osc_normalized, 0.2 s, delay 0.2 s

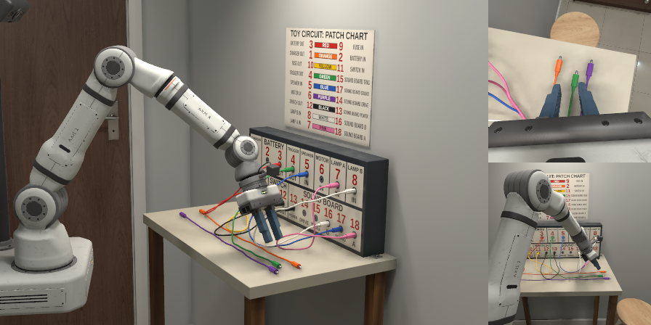R 629 -167 71, 29 -40 -87, -80 -60 1, 26. Base. Camera 327 -1771 592, 14 97 -20, 99 -14 1

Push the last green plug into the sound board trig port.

[0.000, 0.000, 0.000, 0.002, 0.000, -0.004, 0.52, 0.000, 0.000, 0.000]
